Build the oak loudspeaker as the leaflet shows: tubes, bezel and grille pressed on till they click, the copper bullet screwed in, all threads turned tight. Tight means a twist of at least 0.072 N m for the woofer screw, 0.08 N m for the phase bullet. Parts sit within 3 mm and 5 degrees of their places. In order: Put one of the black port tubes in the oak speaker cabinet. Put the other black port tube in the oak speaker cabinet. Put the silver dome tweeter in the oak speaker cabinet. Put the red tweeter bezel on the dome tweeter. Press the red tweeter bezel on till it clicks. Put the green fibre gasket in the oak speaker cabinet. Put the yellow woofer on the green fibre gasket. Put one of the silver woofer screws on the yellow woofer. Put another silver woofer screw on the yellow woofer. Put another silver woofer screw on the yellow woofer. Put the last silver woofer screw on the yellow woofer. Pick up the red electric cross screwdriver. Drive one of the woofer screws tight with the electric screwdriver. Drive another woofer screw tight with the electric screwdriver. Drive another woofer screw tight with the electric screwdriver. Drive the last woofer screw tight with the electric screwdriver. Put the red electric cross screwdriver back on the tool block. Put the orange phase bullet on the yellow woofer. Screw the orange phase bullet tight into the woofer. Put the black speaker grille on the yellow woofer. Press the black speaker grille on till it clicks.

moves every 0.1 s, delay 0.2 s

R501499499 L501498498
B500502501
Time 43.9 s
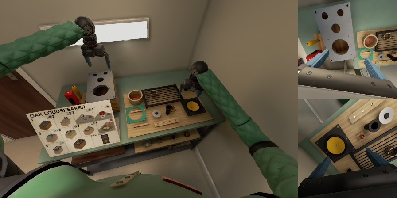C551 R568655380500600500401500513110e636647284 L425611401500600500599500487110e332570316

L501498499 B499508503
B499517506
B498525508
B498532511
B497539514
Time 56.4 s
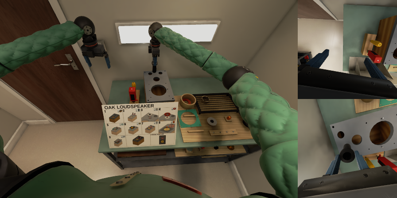C551 R506629437500600500509500400045e596589348 L425611400500600500599500487110e332569315

R499507500
R502503498500500500500
hold
hold
hold
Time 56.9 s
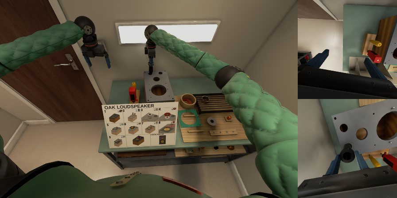C551 R504633438500600500509500400045e594591348 L425611400500600500599500487110e332569315

hold
hold
R502498499
R503498498
hold
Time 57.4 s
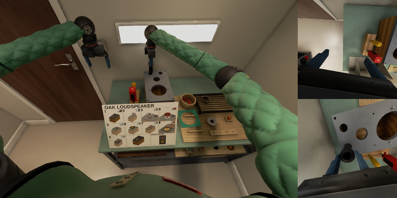C551 R504633438500600500509500400045e594591348 L425611400500600500599500487110e332569315

hold
hold
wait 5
R500499498
R498501497
R497501496
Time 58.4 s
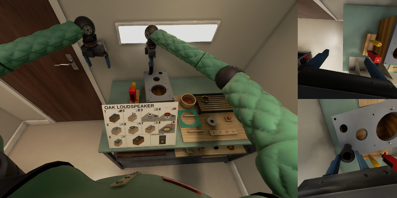C551 R504633438500600500509500400045e594591348 L425611400500600500599500487110e332569315

R497501496
R499502497
R500505498e490499503
R501505499
R501504499
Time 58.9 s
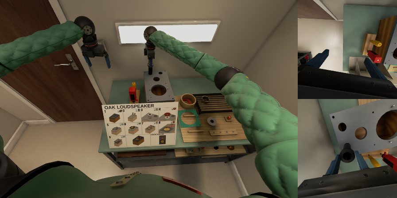C551 R503635437500600500509500400045e594592348 L425611400500600500599500487110e332569315

hold
R501500498
hold
hold
R501509499
R501521499
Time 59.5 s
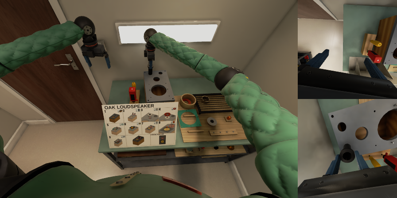C551 R503637437500600500509500400045e594592348 L425611400500600500599500487110e332569315

R501529498
R501530499
R501526499
R501518499
R501513498
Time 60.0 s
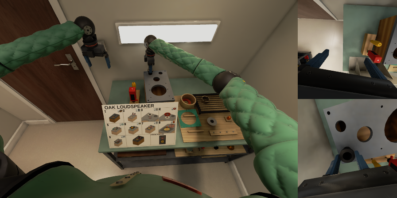C551 R503650437500600500509500400045e592599346 L425611400500600500599500487110e332570315

R502509498
R502506498
R502508499
R502510499
R502511498
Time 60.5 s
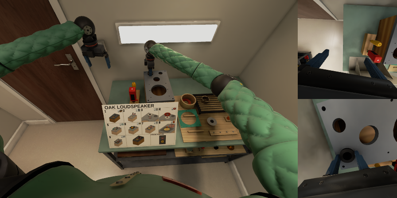C551 R503654438500600501509501400045e592601346 L425611400500600500599500487110e332570316

R502510498
hold
hold
R502507498
R502503498
R502499498
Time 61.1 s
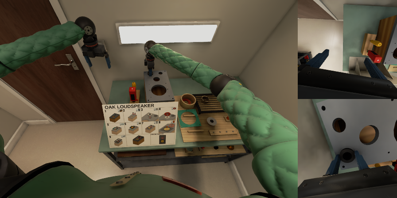C551 R503655438500600500509500400045e591601346 L425611401500600500599500487110e333570317

R502496498
R502495498
hold
hold
hold
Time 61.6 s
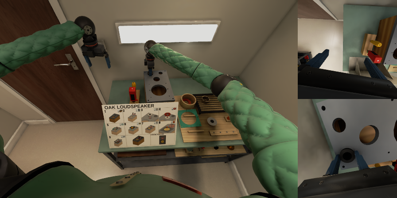C551 R503654437500600500509500400045e592601345 L425611400500600500599500487110e332569315

R501497498
hold
hold
hold
R501498498
hold
hold
hold
R501498498500500500513
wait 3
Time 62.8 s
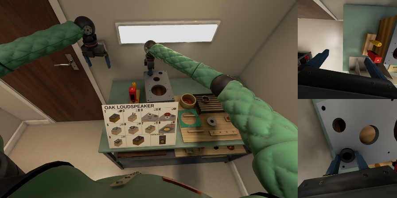C551 R503655437500600500509500400045e592601345 L425611400500600500599500487110e332569315

hold
hold
R503485499
R509474497
R526475494500500500500
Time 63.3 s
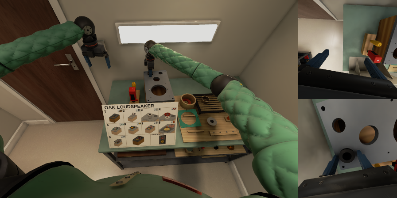C551 R503653437500600500509500400058e592600345 L425611400500600500599500487110e332570315

R544487490
R556494489499502500500
R558498488e537501486
R555501488500502500500e535501485
R556501489500502500510e535501483
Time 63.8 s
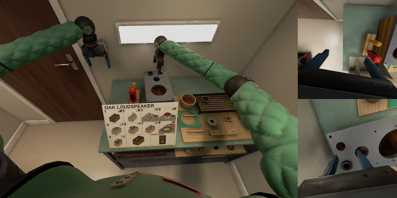C551 R524646433500600500507500400058e611599340 L425611400500600500599500487110e332569315

R556501489500502500500
R558502488500502500500
R557503487500502500500
R557502488499502500500
R557502489499503500500
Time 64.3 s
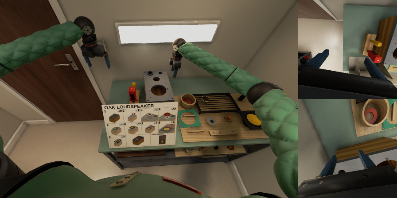C551 R556648427500600500503500400068e633599327 L425611400500600500599500487110e331570315

R558503488e528496480
R557503488500502500500
R558502488500502500500
R556503488500502500500
R558502488500502500500
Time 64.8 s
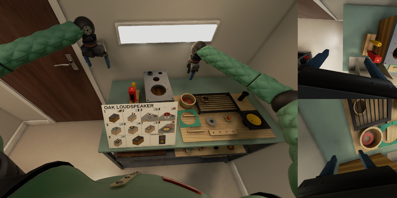C551 R583650422500600500500500400068e650598314 L424611400500600500599500487110e331570315

R557502489500502500500
R557503488500502500500e519495480
R557503488500502500500e518494481
R557502488500503500500e516495482
R558503488e514496483
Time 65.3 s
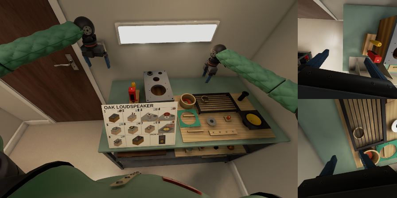C551 R615652417500600500496500400068e663595300 L424611400500600500599500487110e331569315

R557503489500502500500e513495483
R555502489500502500500
R556503488500502499500
R556502488501502499500
R557503488501503500500
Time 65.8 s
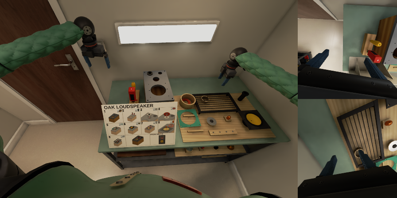C551 R641654412500600499492499400068e673591288 L424611400500600500599500487110e330570315

R557502488500503500500
R556502489
R556503489500502500500e503496497
R555504488e503495496
R554505488500502499500
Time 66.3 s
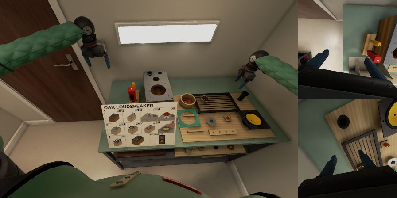C551 R671656407499600499488499401068e678589280 L424611401500600500599500487110e330570316

R547507490
R531512493
R515515496
R503514498
R500508499
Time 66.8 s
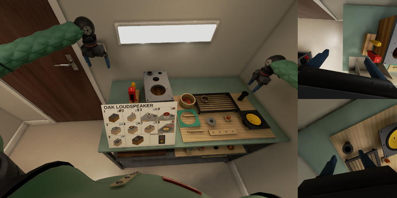C551 R691663403500600499486499401068e679589277 L424611401500600500599500487110e330570316

R498502499
R498499499
hold
hold
hold
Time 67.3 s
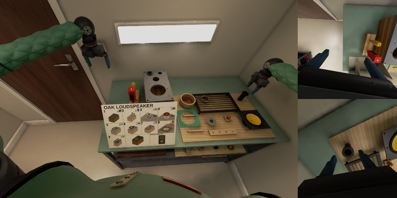C551 R692665403500600499486499401068e679590277 L424611401500600500599500487110e330570316

hold
R498498499
hold
R498497499
hold
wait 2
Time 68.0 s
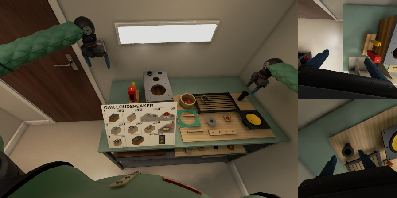C551 R691665403500600499486499401068e679590277 L424611401500600500599500487110e330570316

R496508500501501500500
R493517500
R493522499
R496518499
R498513499
R500507499
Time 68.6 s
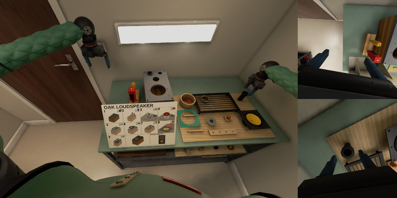C551 R689672403500600500485500401068e677593278 L424611401500600500599500487110e330570316

hold
hold
R499498498500500500460
R499499499500500500460
R499499499500500500460
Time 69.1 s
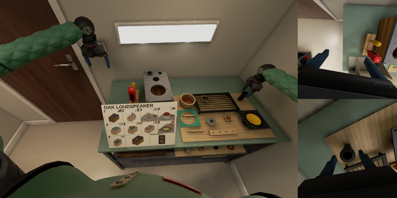C551 R689676403500600500485500401068e677594278 L424611401500600500599500487110e330570316

R499498499
R499497499500500500460
R499498499500500500490
R499498499500500500490
R500498499500500500490
hold
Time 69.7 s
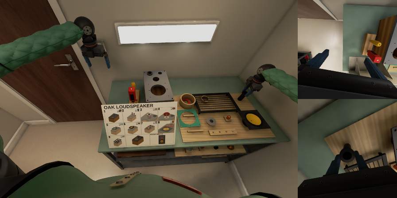C551 R689676403500600500485500401044e677594278 L424611401500600500599500487110e330570316

R499498499
hold
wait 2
R498486499
R495475500
R481470503e499490509
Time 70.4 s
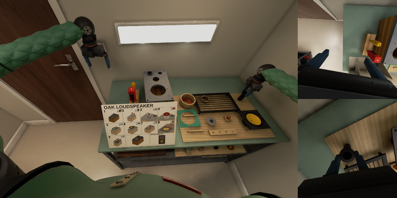C551 R689676403500600500485500401044e677594278 L424611401500600500599500487110e330570316

R464473506500498500500e496494513
R453477510
R447481511500498500500
R447484512500498500500
R446484511500497500500
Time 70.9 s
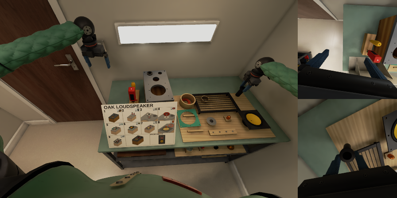C551 R674663406500600500487500401044e677591280 L424611401500600500599500487110e330570316

R446485511
R446485510500498501500e484504526
R446484511500498501500e483502528
R446484511500497500500e481503529
R447485511e479505530
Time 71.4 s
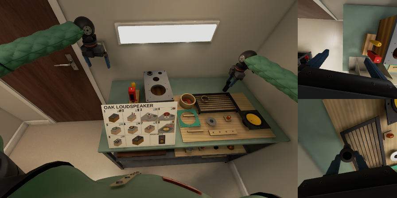C551 R643655413500600500492500400044e672592289 L424611400500600500599500487110e330570315

R446485511500498500500e477505532
R447485511500498501500e477504531
R447485511500497501500
R448485510500497500500
R448485510500498500500
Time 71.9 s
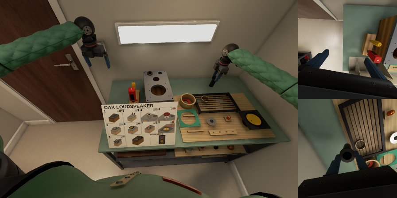C551 R616648419500600500496500400044e664593301 L424611400500600500599500487110e331570315

R448485510500498500500
R449485510500498500500
R447485511500497500500e467500533
R447485511e465498534
R449485511500498501500e465498532
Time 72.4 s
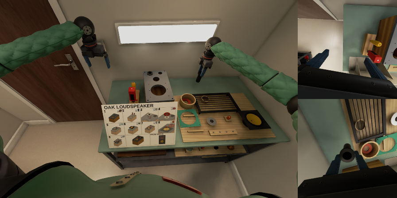C551 R591641424500600500500500400044e651593315 L424611400500600500599500487110e331569315

R448485510500498501500
R449485510501497500500
R449485510
R448486511500498500500
R447486511500497501500
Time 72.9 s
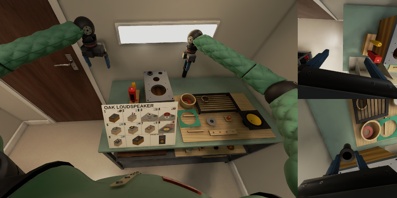C551 R563635431500600500504500400044e635592329 L424611400500600500599500487110e331570315

R447487511e454494529
R449489510501498500500e454494526
R452492509500498500500e453495524
R456496508500498500500e455496521
R468503506
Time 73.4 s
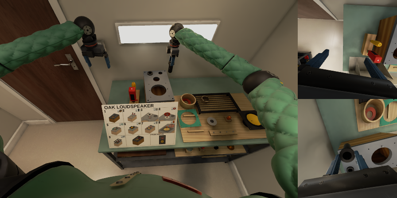C551 R536629437500600500508500400044e615589341 L425611400500600500599500487110e332569315

R480507503
R491509501
R498507499
hold
R501500498
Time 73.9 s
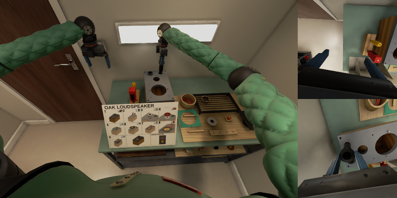C551 R523632440500600499509499400044e607590344 L425611400500600500599500487110e332569315

hold
hold
hold
hold
R502498498
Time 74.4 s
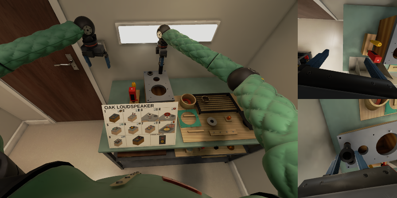C551 R523633440500600499509499400044e607590344 L425611400500600500599500487110e332569315

R504498498
hold
hold
hold
hold
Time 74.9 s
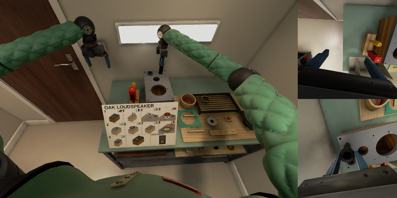C551 R524633439500600499509499400044e607590344 L425611400500600500599500487110e332569315

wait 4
R500501498
R500504498
R500506498
R500506499
R500505499
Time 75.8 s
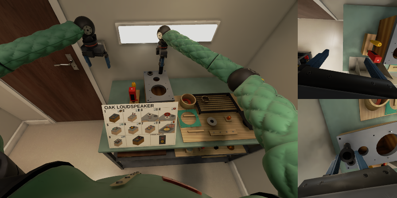C551 R524635439500600499509499400044e607591344 L425611400500600500599500487110e332569315

R501504499
R501502498
hold
hold
R501498499500499500500
